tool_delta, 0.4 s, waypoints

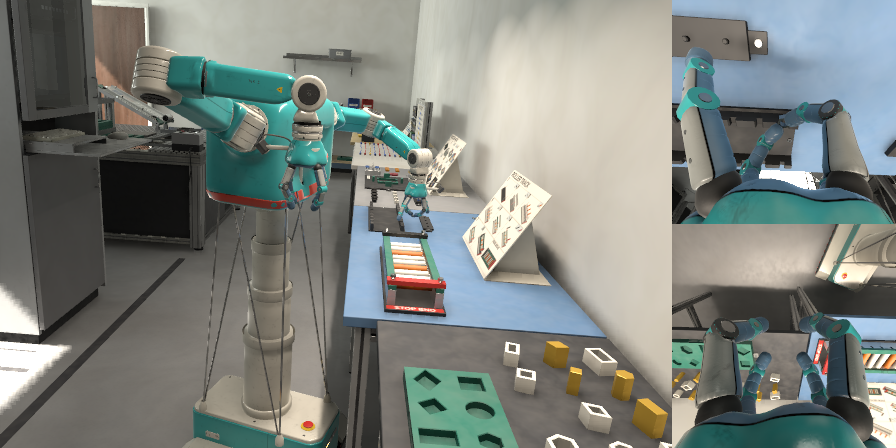R -49 257 1056, 0 100 0, 72 0 69, 49, tips 0 -31 123, 31 0 123, 0 31 123, -31 0 123. L 315 494 1909, -1 100 1, 71 1 -71, 8, tips 0 11 111, 86 0 116, 0 -11 111, -86 0 116. Base. Camera 559, 2 27 96, 100 -6 0

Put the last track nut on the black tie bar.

R500500500t500500500i500500500m500499500r501500500 L436522490500500533492t500496497i500500500m500503498r500500500 B500500500
